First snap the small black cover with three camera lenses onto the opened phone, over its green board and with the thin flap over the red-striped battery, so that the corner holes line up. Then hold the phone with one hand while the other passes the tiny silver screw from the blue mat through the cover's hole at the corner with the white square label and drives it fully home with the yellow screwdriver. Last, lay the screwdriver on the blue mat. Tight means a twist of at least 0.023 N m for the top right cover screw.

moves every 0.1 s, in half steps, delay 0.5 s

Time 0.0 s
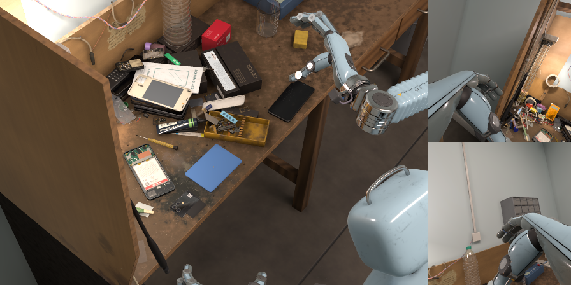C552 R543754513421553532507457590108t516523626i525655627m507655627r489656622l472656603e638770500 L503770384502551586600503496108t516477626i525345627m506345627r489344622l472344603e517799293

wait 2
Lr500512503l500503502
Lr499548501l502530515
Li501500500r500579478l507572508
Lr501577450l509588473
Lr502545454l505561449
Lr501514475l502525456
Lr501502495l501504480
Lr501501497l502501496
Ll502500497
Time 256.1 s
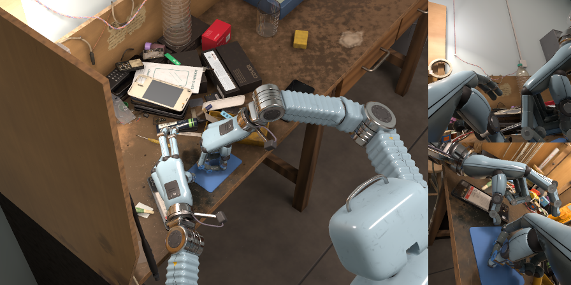C552 R501843499520598501402520493000t523578627i524592625m505562578r490558573l479558567e597818511 L478830496520560578540568438108t514471626i525345628m506345627r491437572l479439562e484849365

hold
hold
hold
hold
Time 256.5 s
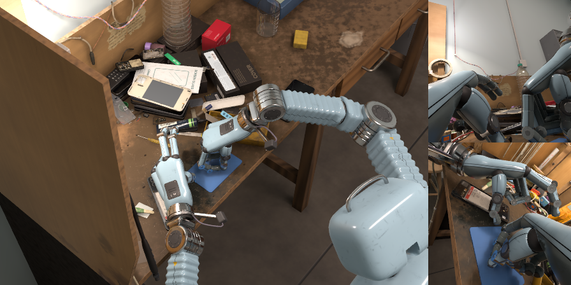C552 R501843499520598501402520493000t523578627i524592625m505562578r490558573l479558567e597818511 L478830496520560578540568438108t514471626i525345628m506345627r491437572l479439562e484849365

hold
hold
hold
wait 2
R500498500
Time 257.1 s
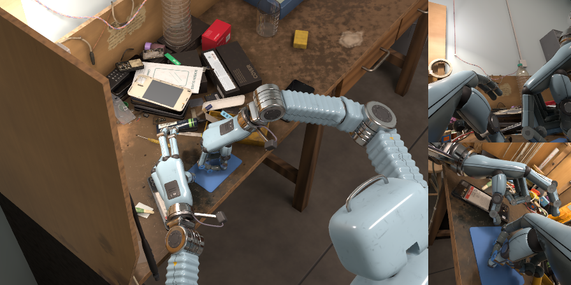C552 R501843499520598501402520493000t523578627i524592625m505562578r490558573l479558567e597818511 L478830496520560578540568438108t514471626i525345628m506345627r491437572l479439562e484849365

R500496500
hold
R501498498
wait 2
R500500500501500498500
hold
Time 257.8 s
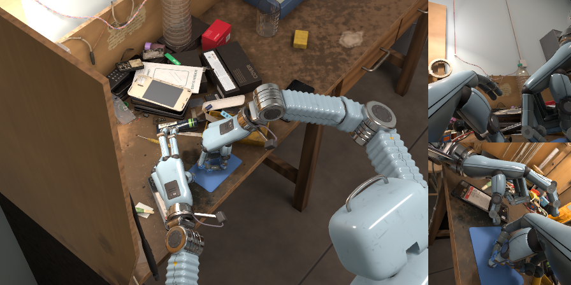C552 R501843499520598501402520493000t523578627i524592625m505562578r490558573l479558567e597818511 L478830496520560578540568438108t514471626i525345628m506345627r491437572l479439562e484849365

R498500499
R498500499498500499500e500492500
hold
R501500498
R503502500
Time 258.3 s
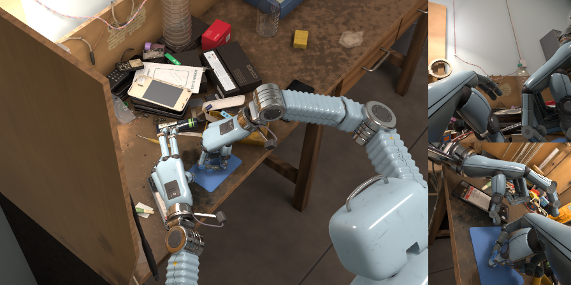C552 R501843499520598502402520493000t523578627i524592625m505562578r490558573l479558567e597817511 L478830496520560578540568438108t514471626i525345628m506345627r491437572l479439562e484849365

hold
R500502500
hold
hold
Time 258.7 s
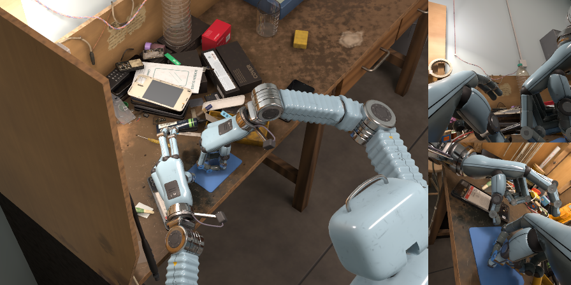C552 R500843499521598501403521493000t523578627i524592625m505562578r490558573l479558567e596816511 L478830496520560578540568438108t514471626i525345628m506345627r491437572l479439562e484849365

hold
hold
R501500498
R501498498
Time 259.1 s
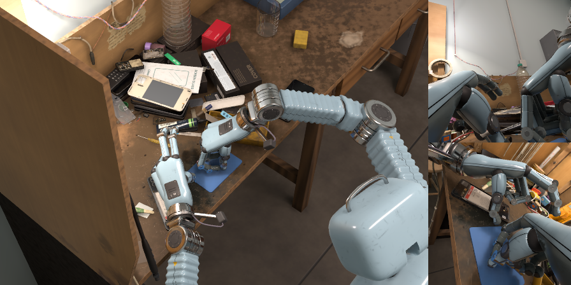C552 R501843499521598501403521493000t523578627i524592625m505562578r490558573l479558567e597816511 L478830496520560578540568438108t514471626i525345628m506345627r491437572l479439562e484849365

hold
R502496501
hold
R501496498
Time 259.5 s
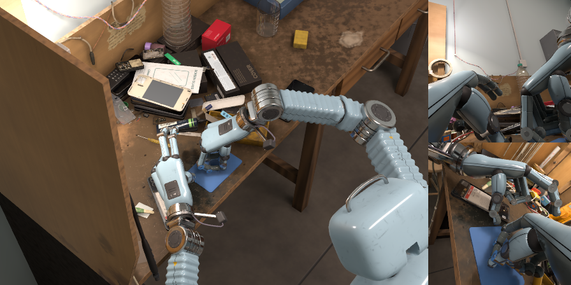C552 R500843499521598501403521493000t523578627i524592624m505562578r490558573l479558567e597816511 L478830496520560578540568438108t514471626i525345628m506345627r491437572l479439562e484849365

hold
hold
R500498500
hold
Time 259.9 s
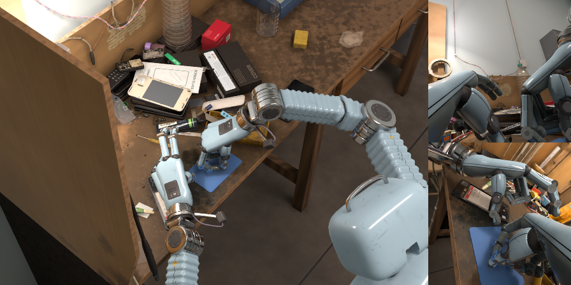C552 R501843499521598501403521493000t523578627i524592625m505562578r490558573l479558567e597816511 L478830496520560578540568438108t514471626i525345628m506345627r491437572l479439562e484849365

hold
R498500499500498500500
R498500499500496500500
R498498499500496500500
R498498499500496500500
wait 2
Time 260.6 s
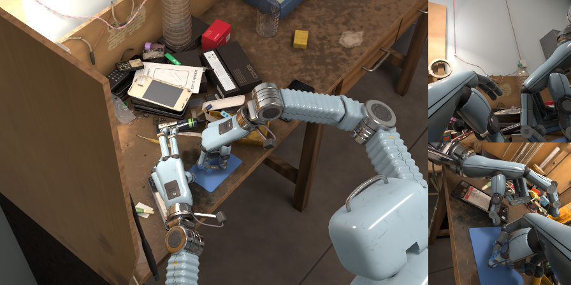C552 R501842499521598501403521493000t523578627i524592625m505562578r490558573l479558567e597816511 L478830496520560578540568438108t514471626i525345628m506345627r491437572l479439562e484849365

hold
R501500498
R501502498
hold
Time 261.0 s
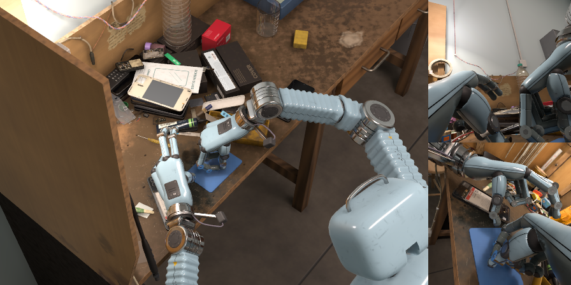C552 R500842498521598502403521490000t523578627i524592625m505562578r490558573l479558567e596816511 L478830496520560578540568438108t514471626i525345628m506345627r491437572l479439562e484849365

R500502500
hold
R501502498
hold
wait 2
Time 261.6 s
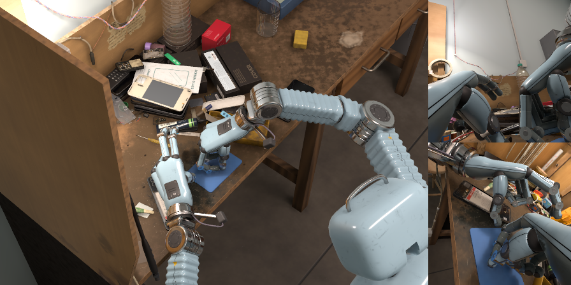C552 R500843498521598502403521490000t523578627i524592625m505562578r490558573l479558567e596817511 L478830496520560578540568438108t514471626i525345628m506345627r491437572l479439562e484849365

R500500500
hold
R503500500
hold
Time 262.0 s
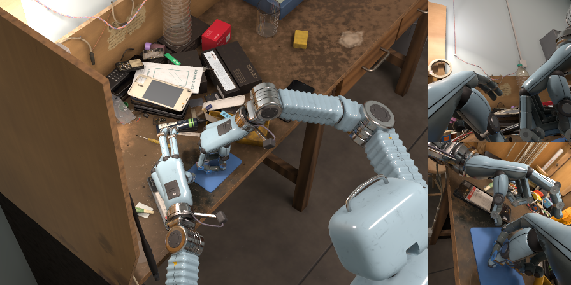C552 R500843498521598502403521490000t523578627i524592625m505562578r490558573l479558567e596817511 L478830496520560578540568438108t514471626i525345628m506345627r491437572l479439562e484849365

R503500500
R503500500
R504500501
hold
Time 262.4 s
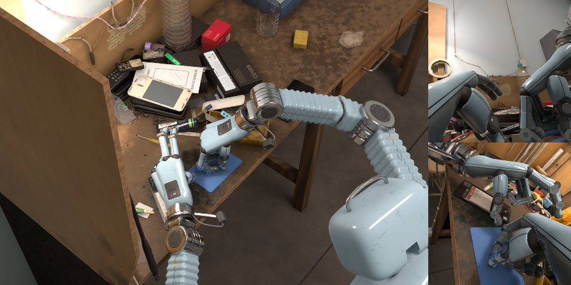C552 R500843498521598502403521490000t523578627i524592625m505562578r490558573l479558567e596817511 L478830496520560578540568438108t514471626i525345628m506345627r491437572l479439562e484849365

hold
hold
R502500501500502500500
R504500501500506500500 L503500500
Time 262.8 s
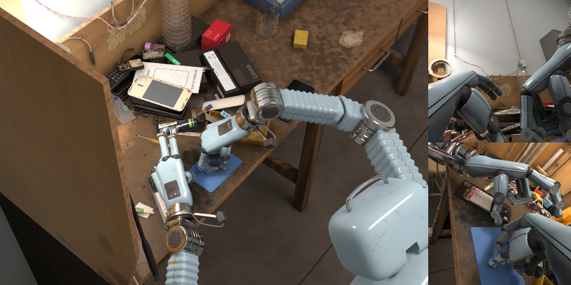C552 R500843498521598502403521490000t523578627i524592625m505562578r490558573l479558567e596817511 L478830496520560578540568438108t514471626i525345628m506345627r491437572l479439562e484849365

R504500501502508501500 L504500501
R504500501502506501500 L504498501
R504500501500506500500 L504498501
R504500501501508498500
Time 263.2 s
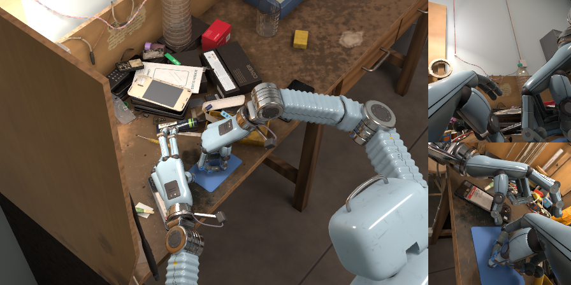C552 R501843498521598502403521490000t523578627i524592625m505562578r490558573l479558567e597817511 L478830496520560578540568438108t514471626i525345628m506345627r491437572l479439562e484849365

R504500501501506498500 L503500500
R503500500500506500500 L504500498
R504500501500508500500 L506498499
R504500501500508500500 L504498501
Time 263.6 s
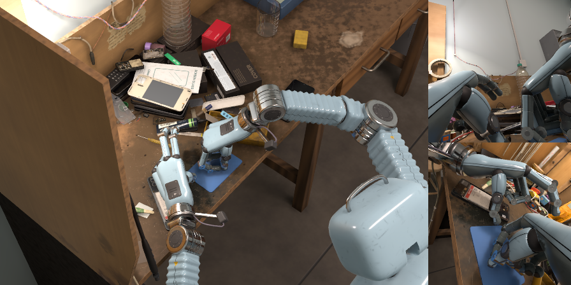C552 R501843499521598501402521494000t523578627i524592625m505562578r490558573l479558567e598817511 L479830496520560578540568438108t514471626i525345628m506345627r491437572l479439562e485849365

R504500501500506500500
R506500499500506500500 L503500500
R506500499500508500500 L506498499
R504500501500506500500
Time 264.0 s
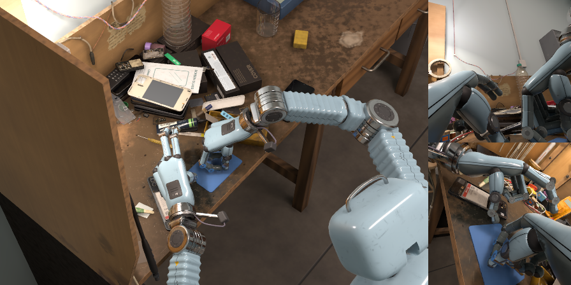C552 R502843499521598500402521499000t523578627i524592625m505562578r490558573l479558567e598816511 L480830496520560578540568438108t514471626i525345628m506345627r491437572l479439562e485850365

R502500501500504500500
hold
hold
R501500498i500499500
